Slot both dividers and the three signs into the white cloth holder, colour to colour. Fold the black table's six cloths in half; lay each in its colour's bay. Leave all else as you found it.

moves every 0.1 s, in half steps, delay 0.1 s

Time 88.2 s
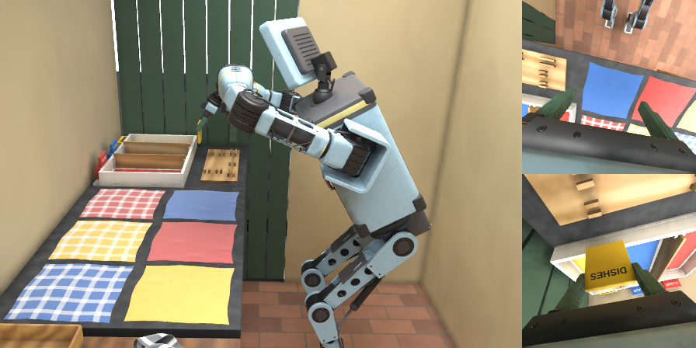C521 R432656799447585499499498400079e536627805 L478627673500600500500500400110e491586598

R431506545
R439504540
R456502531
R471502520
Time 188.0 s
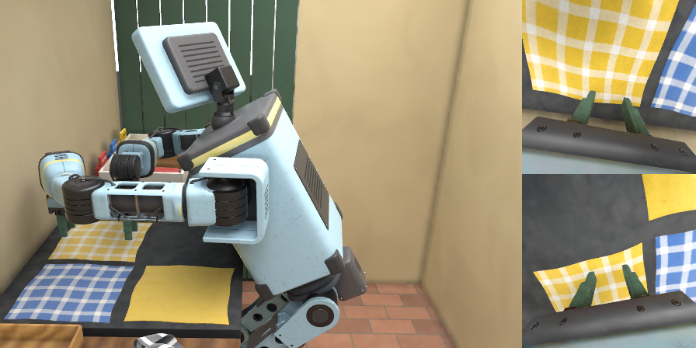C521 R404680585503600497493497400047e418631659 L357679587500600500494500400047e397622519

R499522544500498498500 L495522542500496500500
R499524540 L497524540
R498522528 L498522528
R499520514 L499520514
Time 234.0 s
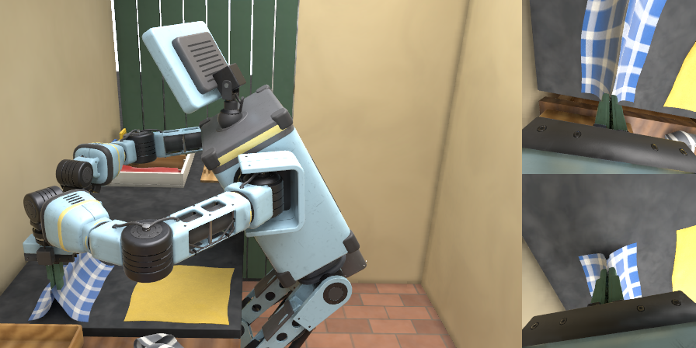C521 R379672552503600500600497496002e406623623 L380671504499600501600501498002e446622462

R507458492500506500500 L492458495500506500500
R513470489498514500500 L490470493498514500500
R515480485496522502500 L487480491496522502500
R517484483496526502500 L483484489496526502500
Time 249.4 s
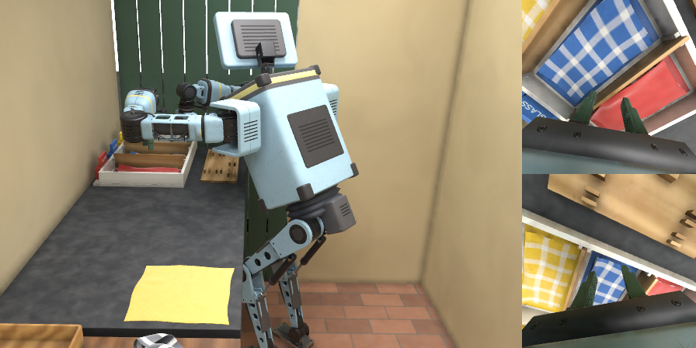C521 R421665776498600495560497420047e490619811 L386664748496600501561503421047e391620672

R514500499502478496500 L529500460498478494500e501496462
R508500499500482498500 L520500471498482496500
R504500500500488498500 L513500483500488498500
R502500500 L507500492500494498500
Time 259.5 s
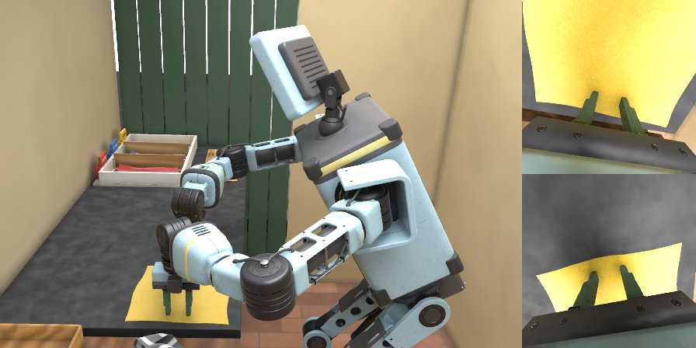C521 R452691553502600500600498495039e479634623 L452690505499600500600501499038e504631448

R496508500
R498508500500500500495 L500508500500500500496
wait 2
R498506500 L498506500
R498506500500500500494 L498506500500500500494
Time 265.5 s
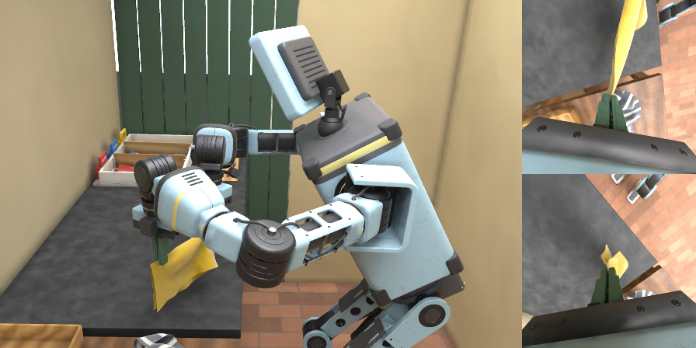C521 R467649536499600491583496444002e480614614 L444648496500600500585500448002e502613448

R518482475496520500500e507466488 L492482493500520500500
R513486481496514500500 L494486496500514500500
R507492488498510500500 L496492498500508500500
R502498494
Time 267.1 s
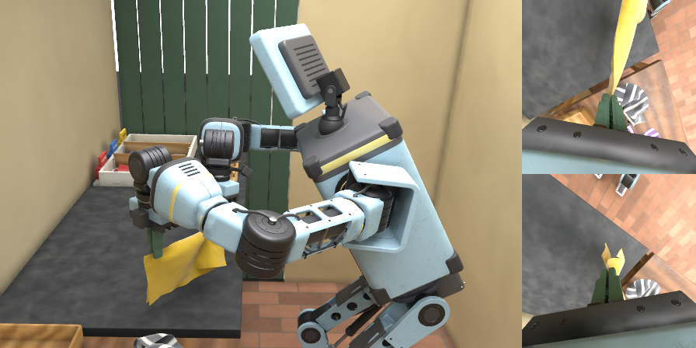C521 R470644530498599489572494431002e481608609 L442643495500600501575501434002e501609449

B509490488
L498500502 B512487485
B515484482
B518481479
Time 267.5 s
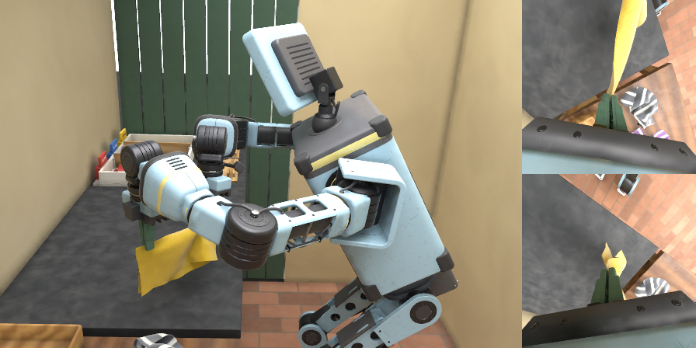C521 R465644539497599489569494428002e479608617 L435643505500600501572501431002e494609456

B520478476
B522476473
B524473470
B526471467
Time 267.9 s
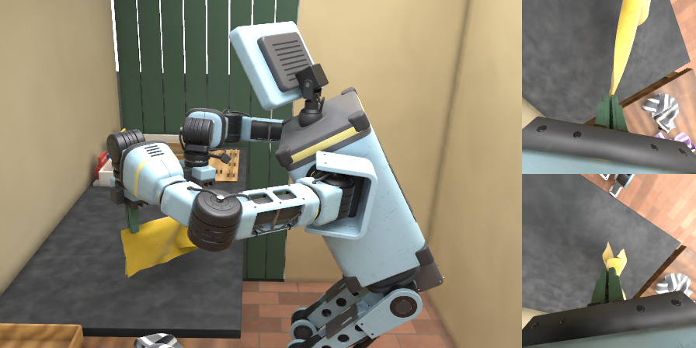C521 R453644558496599489564494423002e474608633 L421643527500600501567500425002e477609471

B528469465
B530467463
B531465461
B532463459
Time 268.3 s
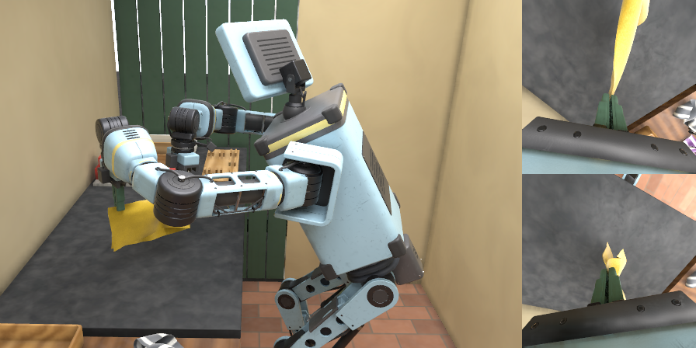C521 R441644586495599490555494417002e469608658 L405643558500600501558500419002e455609497

B533462458
B535461457
B535461456
B536460456
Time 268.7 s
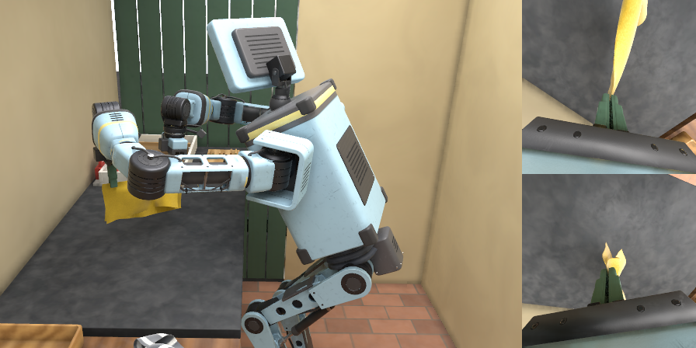C521 R429644621494599490544494410002e467608688 L390643598500600501547500412002e433609530

B536459455
B536459455
B535460455
B535460455
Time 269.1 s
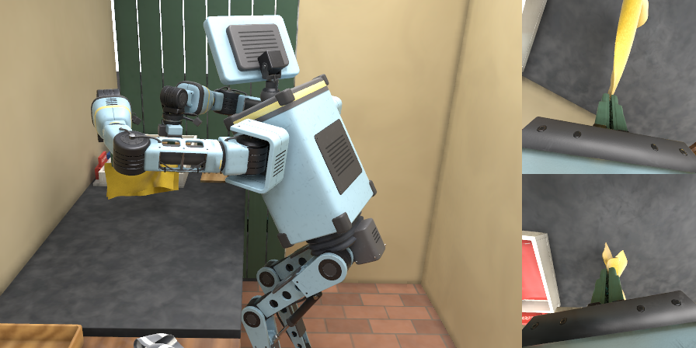C521 R423645660493599491531494405002e469608720 L381643642500600500534500406002e413609569

B535460456
B534462458
B533463459
B532464460
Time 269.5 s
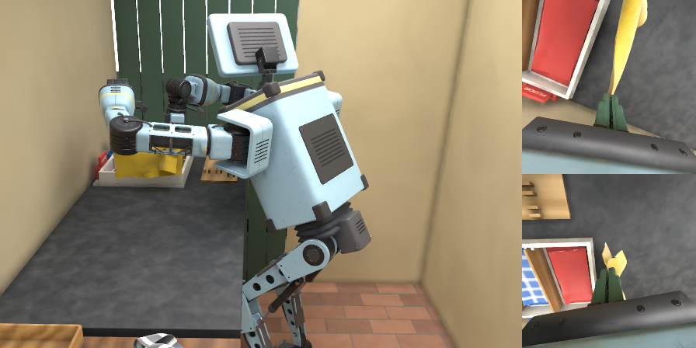C521 R421645697492599492518494402002e475608751 L377643686500600500522500402002e400609609

B531466462
B529468464
B527470466
B525472469
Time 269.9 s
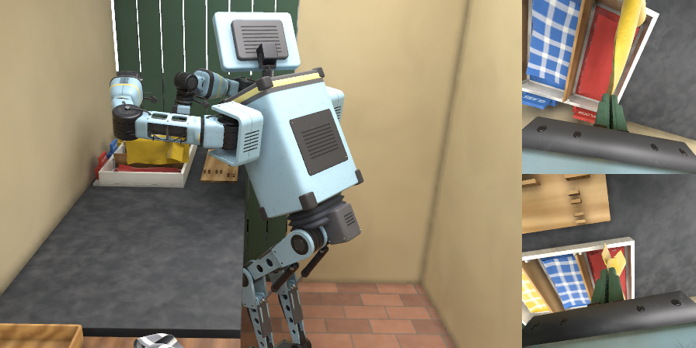C521 R424645730491599493507494400002e484608778 L379643723500600500510500401002e392609645

B523475472
B521477474
B518480477
B516483480
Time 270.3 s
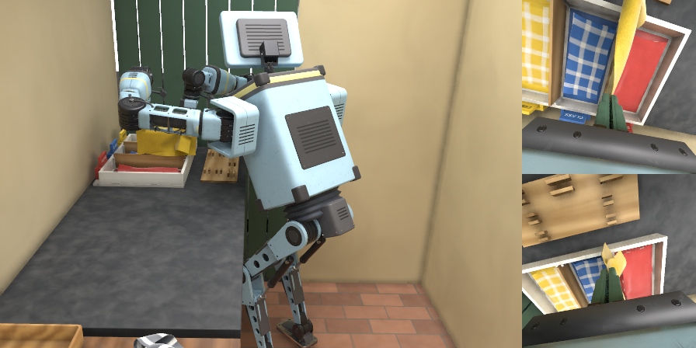C521 R428645753490599494498494400002e493608797 L383643750500600500502500400002e390609673

B513486484
B511488487
B508491491
B505495494
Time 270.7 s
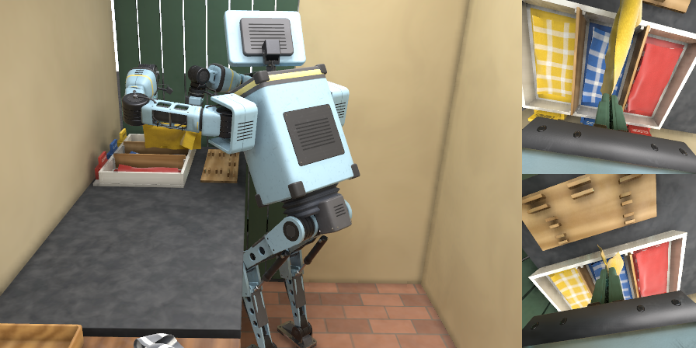C521 R432645766490599494494494400002e499608808 L386643765500600500497500400002e389609689

R500500498
hold
hold
hold
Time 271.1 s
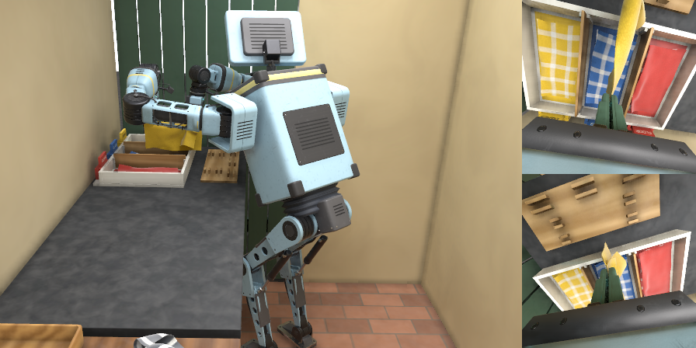C521 R432645767490599495493494400002e500608810 L387643767500600500496501400002e389609692

hold
hold
hold
hold
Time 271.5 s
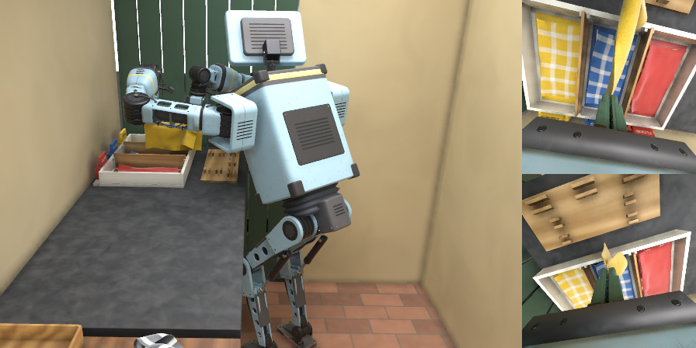C521 R432645767490599495493494400002e500608810 L387643767500600500496500400002e389609692

hold
hold
hold
hold
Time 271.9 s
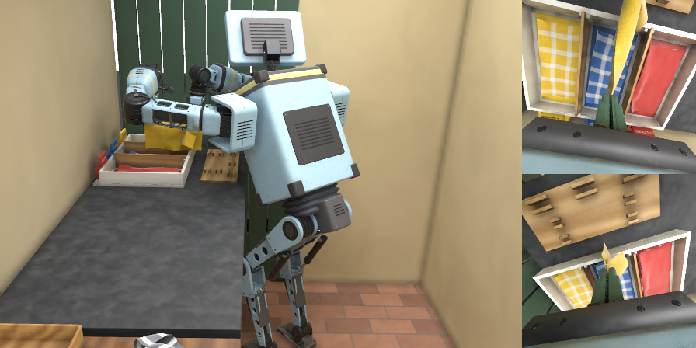C521 R432645767490599495493494400002e500608810 L387643767500600500496500400002e389609692

hold
hold
hold
hold
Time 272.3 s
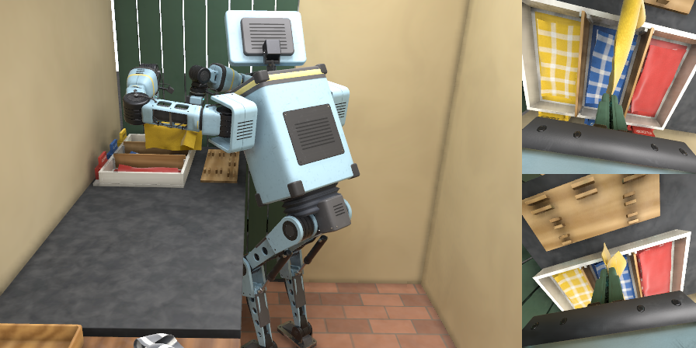C521 R432645767490599495493494400002e500608810 L387643767500600500496500400002e389609692

hold
hold
hold
R492500505498500502500 L490500505
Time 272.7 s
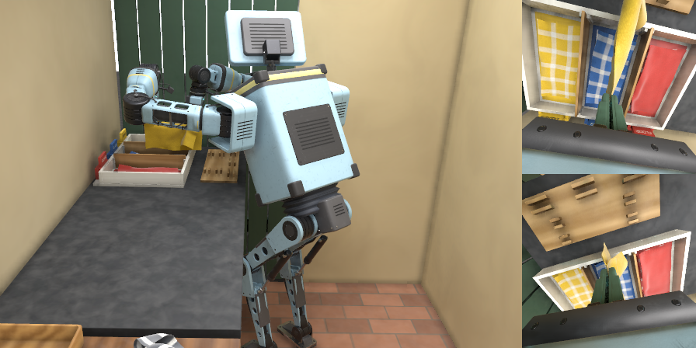C521 R432645767490599495493494400002e500608810 L387643767500600500496500400002e389609692

R479502513496500504500 L479502513
R466502522495498508500 L466504522500498500500
R456502529493498512500 L454504527
R452502531491498511500 L450502529502498502500
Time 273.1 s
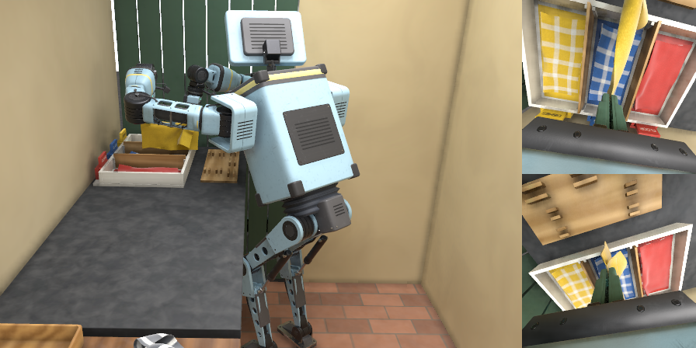C521 R427645771486599492494491401002e500609810 L381644771501600500497500400002e390609695

R452504533491498511500 L450502531502496502500
R454506531493498512500 L454506531
R458510531495498512500 L458512531
R468516530497498510500 L468518528
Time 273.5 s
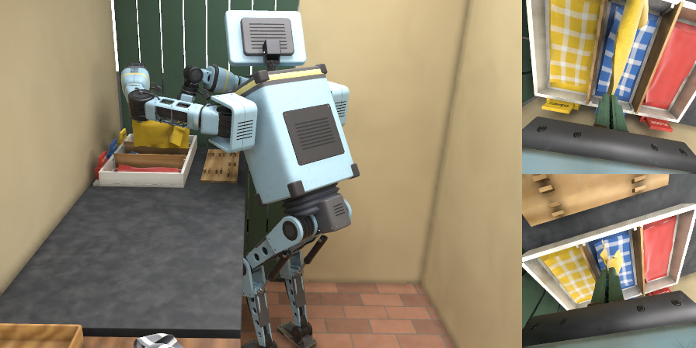C521 R417646778478596485496484401002e499611809 L371645777500600501499501400002e391609703

R476520528502500506500 L476520526
R482522529504500504500 L482522529
R488522529502500504500 L488522531502498502500
R494518532504500502500 L492520533504498504500
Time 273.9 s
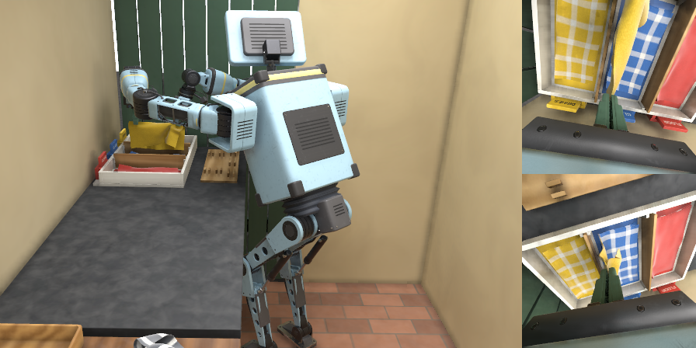C521 R412651784474595486498485401002e499614808 L366649783500600501499501400002e394609711

R498514534 L496514534504500504500
R498512534504500498500e504494504 L498512534506500504500
R499512536506502496500 L498512534506500504500
R500512532506500498500 L500514534506500504500
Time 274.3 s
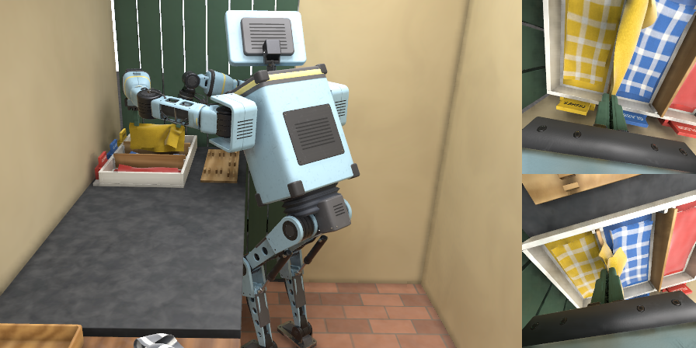C521 R411655792474596489498488401002e500615810 L365653791497600505500505400002e396611718

R502514530506500498500 L500514530508500505500
R502516530 L500516528508500503500
R500518526504500498500 L500518526508500503500
R500520526504500498500 L500520526508500503500
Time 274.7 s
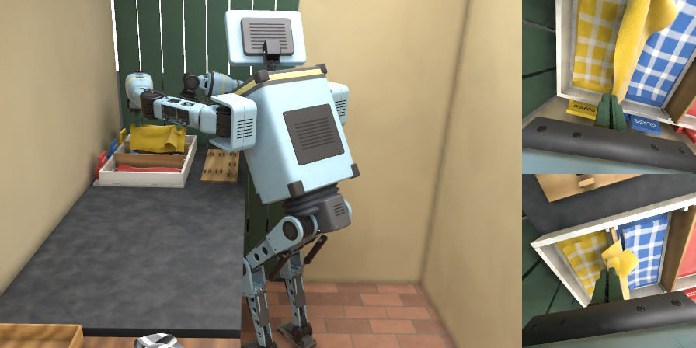C521 R411658799475597493497492400002e500615811 L365656797495599509500509400002e398612722

R500520524506500498500 L498520526508500503500
R500520524506500498500 L498520526508500505500
R500520524504500496500 L500522524508500505500
R500522524504500496500 L500522524508500503500
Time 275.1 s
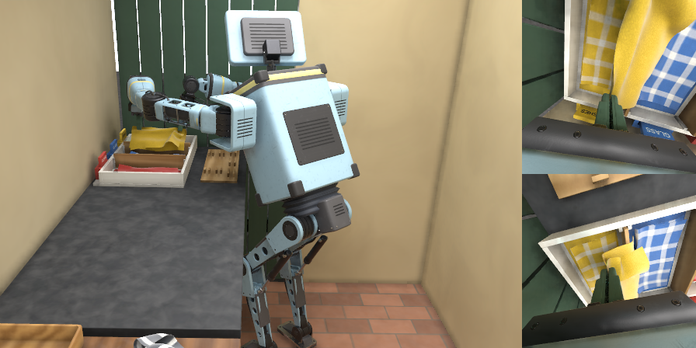C521 R411663804476597496498496400002e500617811 L365660803492599515500515401002e399615724

R500522524504500498500 L498520524508500503500
R500520522504500500500 L500520524508500503500
R500520522506500500500 L501522520506498504500
R501522518506500498500 L499522518506498504500
